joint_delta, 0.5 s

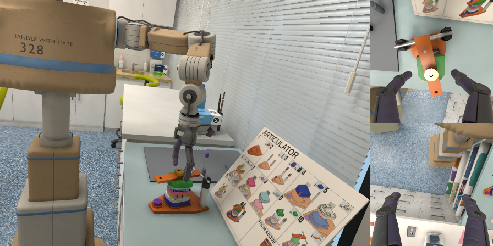R joints 143 28 -98 117 -84 49 89, 285 -197 424, 0 0 -100, 0 100 0, 126, tips 0 -74 146, 0 74 147. L joints 94 44 -111 80 -72 6 -53, 431 386 129, 0 0 -100, 100 2 0, 82, tips 0 50 146, 0 -49 147. Torso joints 674. Base. Camera 1106 102 509, -88 36 -30, 33 93 15

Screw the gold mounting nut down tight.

L476493496485522491493499t500500500i500500500 B500500500
